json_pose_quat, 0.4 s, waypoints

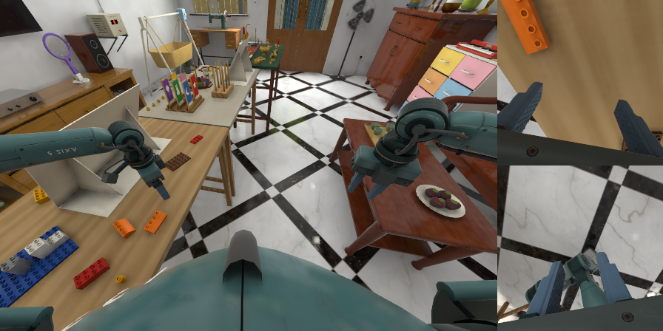R 358 -307 145, -1 0 -100, -45 -89 0, 39. L 450 286 57, 1 0 -100, 76 65 1, 86. Base. Head -1 46. Camera 111 -2 506, 69 -2 -72, -3 -100 0
{"right": {"position": [0.358, -0.307, 0.145], "rotation": [0.001, 0.973, -0.230, -0.002], "gripper": 0.039}, "left": {"position": [0.450, 0.286, 0.057], "rotation": [0.005, 0.417, 0.909, 0.000], "gripper": 0.086}, "base": [0.000, 0.000, 0.000], "head": [-0.026, 0.804]}

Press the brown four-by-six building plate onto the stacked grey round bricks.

{"base": [0.014, -0.004, -0.059]}
